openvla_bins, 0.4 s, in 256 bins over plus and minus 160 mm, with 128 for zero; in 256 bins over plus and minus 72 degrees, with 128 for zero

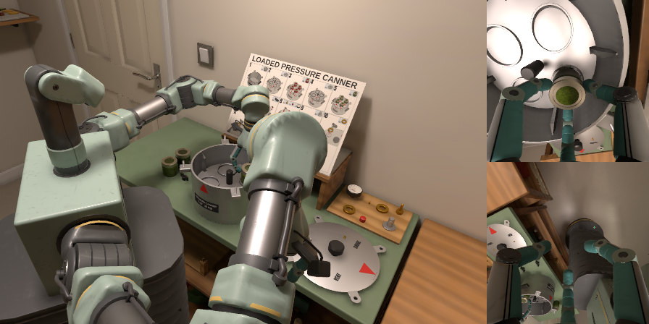R 39 176 526, -4 82 57, -100 -2 -5, 59, tips 0 -38 146, 32 19 146, -32 19 146. L 23 20 1095, -5 82 58, 37 -52 77, 54, tips 0 35 146, 31 -18 147, -29 -17 147. Base. Camera 771, 4 -82 -57

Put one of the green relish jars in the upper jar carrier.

128 128 128 128 128 128 106 128 128 128 128 128 128 128 128 128 128 103 112 128 126 127 124 128 134 128 133 125 128 122 124 128 128 128 128
